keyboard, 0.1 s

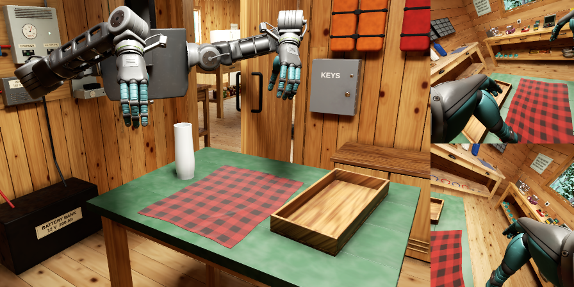R -172 164 754, 0 100 0, 19 0 -98, 96, tips 15 -12 123, 21 106 124, 4 106 125, -13 107 122. L 174 151 987, -28 96 2, -13 -5 99, 92, tips 15 7 124, 21 -100 125, 4 -101 125, -12 -101 122. Base. Camera 446, -1 30 95, 100 3 0

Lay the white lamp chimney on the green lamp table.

L> a10 f9 w3 e1 j4
